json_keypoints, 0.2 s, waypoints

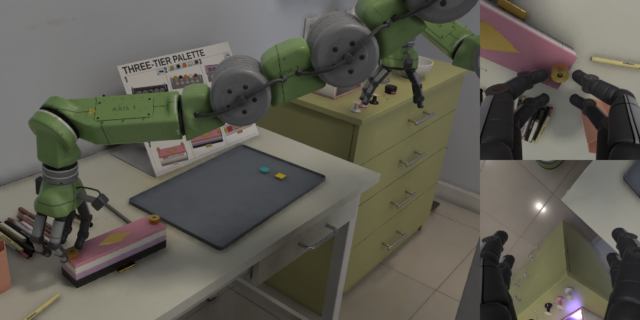R 436 -259 204, 0 0 -100, 60 80 0, 126, tips 18 -74 147, 18 74 147, -18 74 147, -18 -74 147. L 443 665 70, 5 3 -100, -54 84 0, 29, tips 18 22 146, 18 -23 146, -18 -22 146, -18 22 146. Base. Camera -418 964 695, 69 -57 -44, -61 -79 6
{"right": {"points": [436.2, -259.0, 323.6, 392.2, -317.1, 203.5, 480.0, -200.3, 203.7], "thumb": [18.4, -73.8, 146.7], "index": [18.4, 73.7, 146.7], "middle": [-18.4, 73.7, 146.7], "ring": [-18.4, -73.7, 146.7]}, "left": {"points": [437.1, 661.1, 190.1, 430.0, 685.4, 70.3, 456.8, 644.0, 70.4], "thumb": [18.2, 22.4, 146.3], "index": [18.4, -22.9, 146.4], "middle": [-18.4, -22.0, 146.3], "ring": [-18.4, 21.7, 146.2]}, "base": [0.0, 0.0, 0.000]}

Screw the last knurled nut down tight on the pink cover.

{"right": {"points": [436.1, -259.1, 323.4, 392.2, -317.1, 203.2, 480.0, -200.3, 203.6]}, "left": {"points": [436.9, 660.9, 190.1, 429.4, 685.3, 70.3, 456.8, 645.0, 70.3], "thumb": [18.1, 22.2, 146.3], "index": [18.4, -22.8, 146.4], "middle": [-18.4, -21.7, 146.2], "ring": [-18.4, 22.1, 146.3]}, "base": [-0.1, 0.0, 0.000]}
